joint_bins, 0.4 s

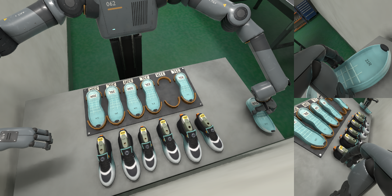R joints 34 80 -33 63 -67 91 82, 514 -464 233, -1 -14 -99, 9 99 -14, 73, tips 17 2 123, 28 91 125, 6 91 125, -17 91 121. L joints 59 62 -90 38 -109 49 -87, 617 598 41, 12 -2 -99, -12 -99 0, 56, tips 16 -10 124, 27 -84 125, 6 -82 124, -16 -85 121. Torso joints 737. Base. Camera 755 -109 796, -47 15 -87, 29 96 1

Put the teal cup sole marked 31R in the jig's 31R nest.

129 127 127 127 127 128 128 193 128 128 128 128 128 128 128 128 128 128 128 128 148 172 114 235 94 160 200 110 128 128 128 128 128 128 128 128 128 128 128 128 128 128 128 128
